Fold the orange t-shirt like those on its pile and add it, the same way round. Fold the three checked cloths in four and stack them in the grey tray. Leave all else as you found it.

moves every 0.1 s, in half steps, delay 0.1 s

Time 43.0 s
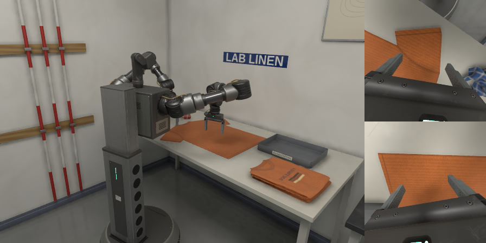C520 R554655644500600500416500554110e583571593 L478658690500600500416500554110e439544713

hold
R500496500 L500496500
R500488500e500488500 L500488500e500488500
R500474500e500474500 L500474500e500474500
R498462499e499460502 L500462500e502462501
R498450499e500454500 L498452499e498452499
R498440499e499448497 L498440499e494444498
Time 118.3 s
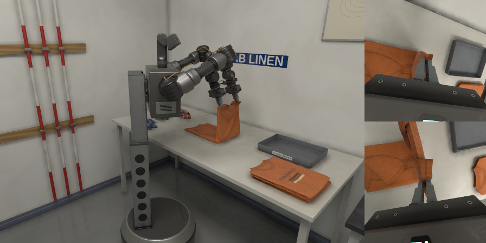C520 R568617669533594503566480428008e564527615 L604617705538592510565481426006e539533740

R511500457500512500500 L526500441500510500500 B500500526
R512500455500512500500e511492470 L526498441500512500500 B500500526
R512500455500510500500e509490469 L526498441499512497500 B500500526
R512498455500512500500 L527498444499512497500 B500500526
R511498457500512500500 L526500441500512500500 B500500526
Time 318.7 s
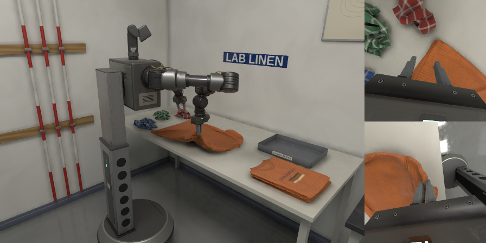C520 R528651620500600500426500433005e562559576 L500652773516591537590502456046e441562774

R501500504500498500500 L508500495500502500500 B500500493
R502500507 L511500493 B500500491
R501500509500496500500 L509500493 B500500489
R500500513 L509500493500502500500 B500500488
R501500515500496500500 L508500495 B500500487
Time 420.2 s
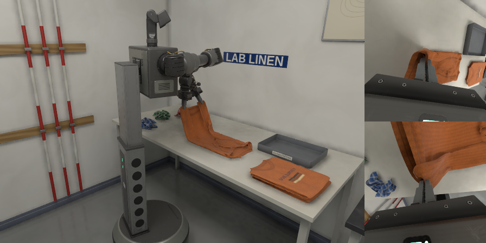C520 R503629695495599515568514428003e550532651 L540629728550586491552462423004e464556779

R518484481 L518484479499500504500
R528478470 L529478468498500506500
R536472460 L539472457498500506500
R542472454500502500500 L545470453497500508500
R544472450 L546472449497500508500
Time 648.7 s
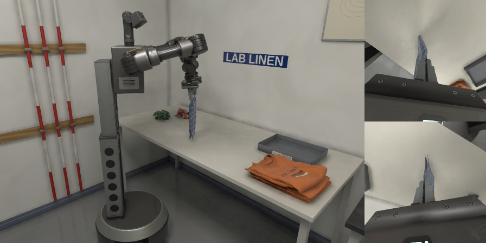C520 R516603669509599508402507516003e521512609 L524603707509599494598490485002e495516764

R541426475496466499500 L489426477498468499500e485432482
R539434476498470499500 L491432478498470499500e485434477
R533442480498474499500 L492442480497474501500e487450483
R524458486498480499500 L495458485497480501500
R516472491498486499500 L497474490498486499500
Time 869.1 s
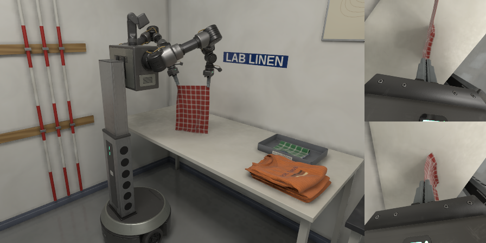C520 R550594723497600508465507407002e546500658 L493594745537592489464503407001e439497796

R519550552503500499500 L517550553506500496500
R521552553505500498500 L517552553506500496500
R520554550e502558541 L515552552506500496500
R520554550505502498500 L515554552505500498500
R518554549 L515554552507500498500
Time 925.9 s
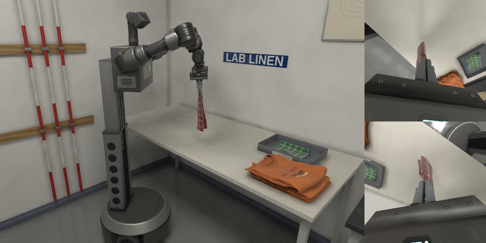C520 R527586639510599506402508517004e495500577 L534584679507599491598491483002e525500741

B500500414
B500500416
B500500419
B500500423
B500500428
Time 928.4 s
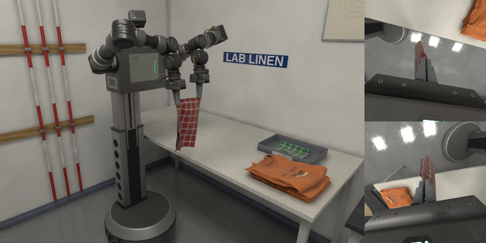C520 R497586560511599498432509573004e441500528 L527583588501599489569491428002e559499645

B556500501
B560500501
B564500500
B566500500
B569500500
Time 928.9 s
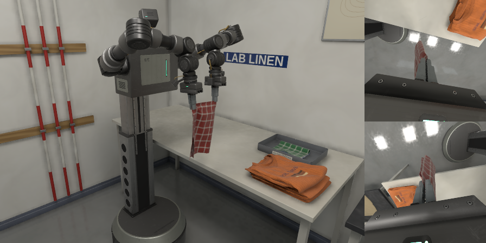C520 R518586538511599499432509573004e463500506 L548584566501599489569491428002e580499622

B571500500
B573500500
B573500501
L500500500 B575500501
B575500501
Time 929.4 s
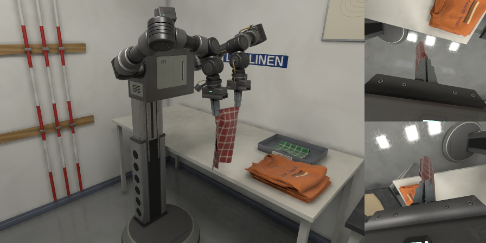C520 R544586511511599499432509573004e489500479 L574584540501599489569491428002e606499596

B575500500
B574500500
B573500500
B570500500
B569500500
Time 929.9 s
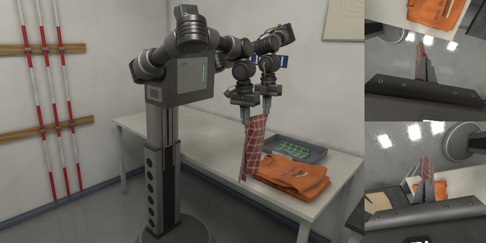C520 R570586484511599499432508573004e515500452 L600584512501599489569491428002e632499569

B565500501
B563500501
B558500500
B555500500
B550500500
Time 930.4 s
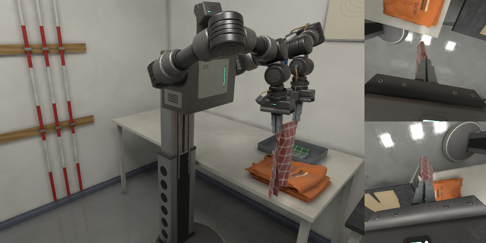C520 R593586461511599499432508573004e536500429 L622584489501599489569491428002e654499546

B545500500
B539500500
B535500500
B529500500
B523500500
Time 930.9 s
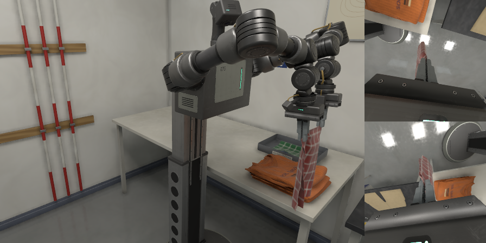C520 R607586446511599499432508572004e550500415 L637584474501599489569491428002e667499532

B517500501
B511500500
hold
B502500503
B501500509
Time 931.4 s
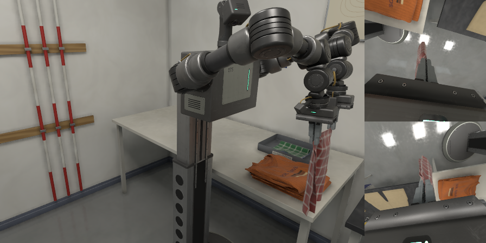C520 R612587441511599499432508572004e554500411 L642584470501599489569492428002e671499529

B502500517
B503500525
B504500533
B505500539
R501500503 L503500503 B506500546
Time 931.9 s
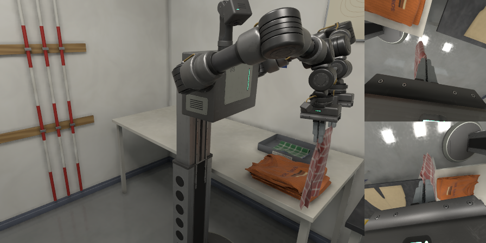C520 R618586445511599500427509568004e563500412 L646584476502599489574491433002e672499537

R501500504498498499500 B507500552
B508500560
B508501565
L501500503 B509501569
B510501574
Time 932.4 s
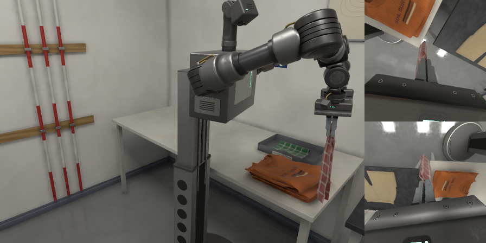C520 R638586461512599501415509552004e590500417 L659584496504599489585491448002e673500560

R499498502 B511501578
L499500502 B511501582
B511501584
B511501586
B511501587
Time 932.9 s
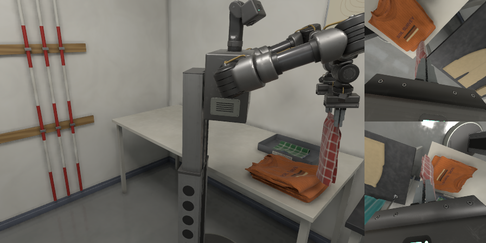C520 R660586489511599504404509526004e626500434 L671584529506599491596491474002e666500595

B512501590
B512501590
B512501589
B512501588
B512501587
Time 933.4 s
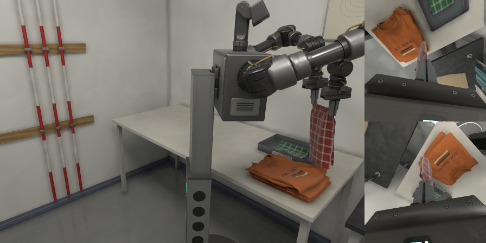C520 R674586526509599507401509495004e658500463 L672584567509599493600491505002e647500628

B511501584
B510501582
B510501577
B510501573
B510501570
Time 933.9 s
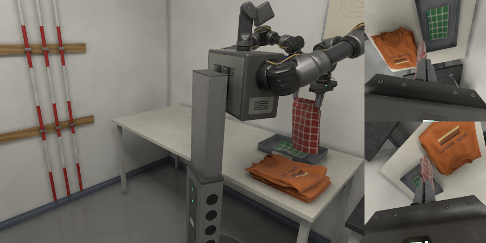C520 R676586567506599510407509464004e682500506 L660584606511599496593491536002e615500657

B508501563
B507501558
B507501552
R499498496 B506501546
B505501539
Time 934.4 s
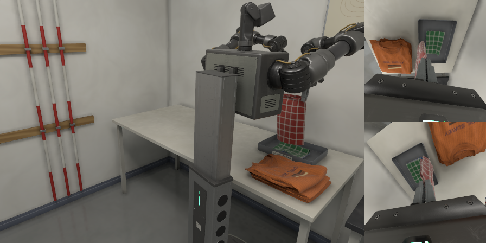C520 R670586593504599511417509445004e689500533 L647584628511599499583491555002e592500668

L501500498 B504501531
B503501524
R501500496 L501500496 B502501516
L501498496 B501501509
hold
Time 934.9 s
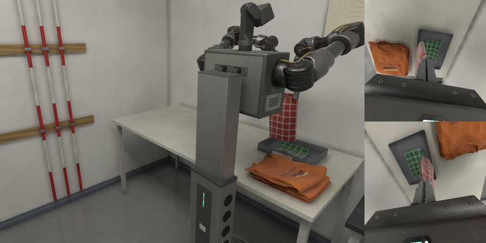C520 R666586604503599511422509437004e690500544 L639584636511599500578491562002e583500671

hold
hold
L500500500
hold
hold
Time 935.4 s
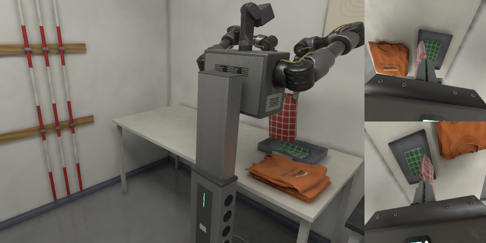C520 R666586604503599511423509437004e690500544 L639584636511599500577491563002e583499670

B500500500
hold
hold
hold
hold
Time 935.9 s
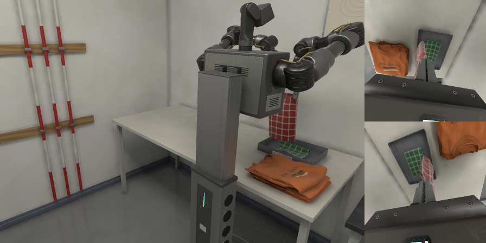C520 R665586604503599511423509437004e690500544 L639584636511599500577491563002e583500670

hold
hold
hold
hold
hold
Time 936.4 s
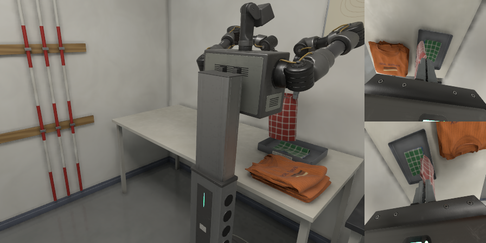C520 R665586604503599511423509437004e690500544 L639584636511599500577491563002e583500670

hold
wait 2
R503504497 L501504496
R506512496 L505508493
R512524490 L510518489
R517534487500498500500 L517528487500498500500
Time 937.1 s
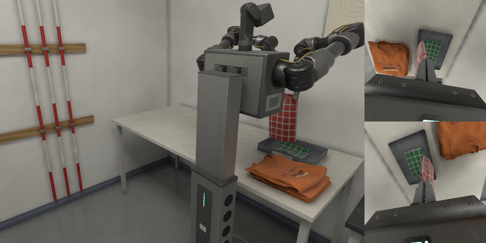C520 R666588603503599511423509437004e691501544 L640585635511599500577491563002e585500670

R524542486 L521536484
R527548484500498500500 L523540483500498500500
R526550486500498500500 L523544483500498500500
R524550487500496500500 L522544487500496500500
R522548491 L521544490
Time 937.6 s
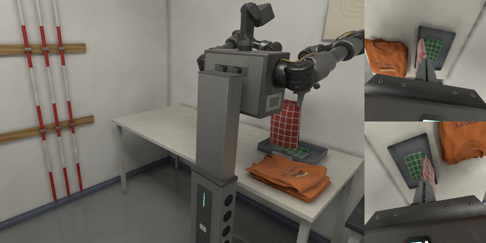C520 R672598600503599511424509436004e695507542 L645594632511599500577492564002e591506668

R519548494 L519542494
R518546498 L518544498501498498500
R517546500e508528501 L517544500
R518546504e505526504 L516546502
R518544504501498498500 L518546504503500499500
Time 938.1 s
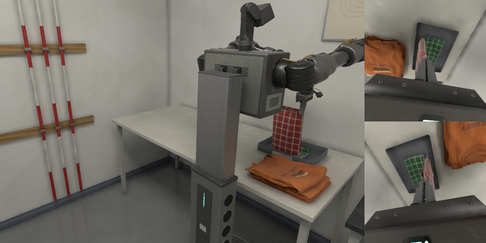C520 R677611599502599511424509435004e698517541 L650605631511599500575491565002e597515666

R518540509 L518542509
R519536511503500499500 L521536512503500497500
R525530518503500499500 L525528518e510516495
R530526522503500497500 L530526524e511514493
R537520528 L536520530501500498500
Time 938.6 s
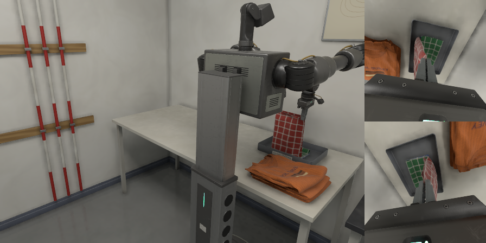C520 R682619603504599512425511435004e699523543 L655614634513599502575489565002e601521664

R540522532 L539522533501500496500
R541522534501500496500 L542520537
R542522537504500495500 L544524537504500495500
R541522539504500495500 L543524539
R542526537504500495500 L543526539506500496500
